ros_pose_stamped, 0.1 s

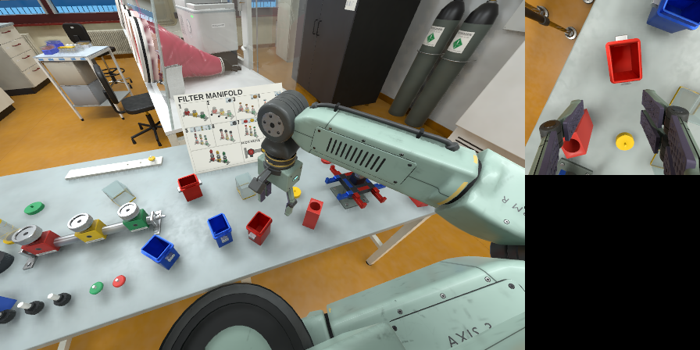R 504 -145 145, 1 -1 -100, 86 52 0, 69. Base. Head -17 46. Camera 233 -24 549, 67 -20 -72, -29 -96 0
pose: {position: {x: 0.5036, y: -0.1453, z: 0.1454}, orientation: {x: 0.491, y: 0.871, z: -0.001, w: 0.004}}
gripper: {position: 0.0685}
base: {forward: 0.0000, left: 0.0000, turn_left: 0.000}
head: {pan: -0.298, tilt: 0.801}

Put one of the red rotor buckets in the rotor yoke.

pose: {position: {x: 0.4981, y: -0.1054, z: 0.1282}, orientation: {x: 0.441, y: 0.897, z: 0.003, w: 0.003}}
head: {pan: -0.297, tilt: 0.801}
